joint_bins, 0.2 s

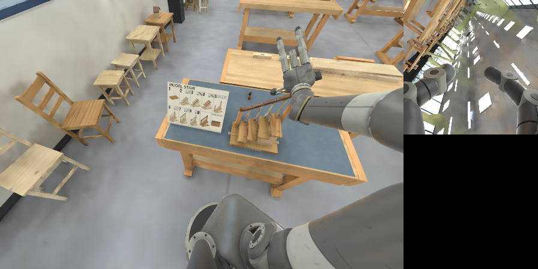R joints 4 11 24 125 4 -53 -21, 700 249 531, 90 44 3, -29 54 79, 40, tips 0 -34 175, 30 123 159, 0 30 177, -30 125 157. Torso joints 871. Base. Camera -6 200 866, 42 33 -84, 62 -78 0

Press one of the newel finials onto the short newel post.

128 128 128 128 128 128 128 73 128 128 128 128 128 128 128 128 128 128 128 128 128 167 128 128
